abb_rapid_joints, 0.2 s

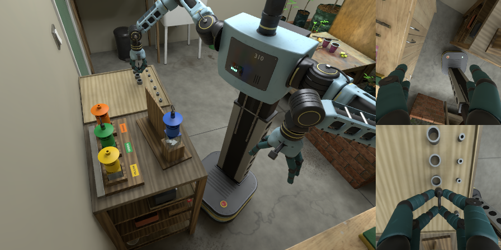R joints 53 118 -97 95 -73 50 -4, 176 -637 941, -1 0 -100, -90 44 0, 10, tips 19 -12 131, 19 14 131, -19 5 130, -19 -6 130. L joints 90 80 -73 133 -78 103 -36, 341 277 1153, 0 0 -100, 0 -100 0, 112, tips 19 66 131, 19 -66 131, -19 -66 131, -19 66 131. Torso joints 803. Base. Camera 808 335 1708, -51 -45 -74, -70 71 5
T_ROB_R: MoveAbsJ [53.0,118.1,-96.8,95.1,-73.3,50.1,-3.9], vmax, fine, tool0;
T_ROB_R: g_MoveTo 10.1;
T_ROB_R: Set_thumb [18.6,-12.5,130.5];
T_ROB_R: Set_index [18.6,13.8,130.6];
T_ROB_R: Set_middle [-18.6,5.2,130.3];
T_ROB_R: Set_ring [-18.6,-5.6,130.1];
T_ROB_L: MoveAbsJ [90.3,79.7,-72.6,132.6,-77.8,103.0,-35.7], vmax, fine, tool0;
T_ROB_L: g_MoveTo 111.7;
T_ROB_L: Set_thumb [18.6,66.1,131.0];
T_ROB_L: Set_index [18.6,-66.1,131.0];
T_ROB_L: Set_middle [-18.6,-66.1,131.0];
T_ROB_L: Set_ring [-18.6,66.1,131.0];
Set_torso [802.7];
Set_base [0.0,0.0,0.0];

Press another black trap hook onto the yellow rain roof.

T_ROB_R: MoveAbsJ [52.6,116.7,-87.3,102.5,-79.0,56.3,10.5], vmax, fine, tool0;
T_ROB_R: g_MoveTo 0.0;
T_ROB_R: Set_thumb [18.6,-2.3,126.2];
T_ROB_R: Set_index [18.6,-3.1,123.7];
T_ROB_R: Set_middle [-18.6,-8.8,122.3];
T_ROB_R: Set_ring [-18.6,8.5,123.1];
T_ROB_L: MoveAbsJ [90.2,79.8,-72.7,132.7,-77.9,102.9,-35.8], vmax, fine, tool0;
Set_base [0.0,0.2,0.0];
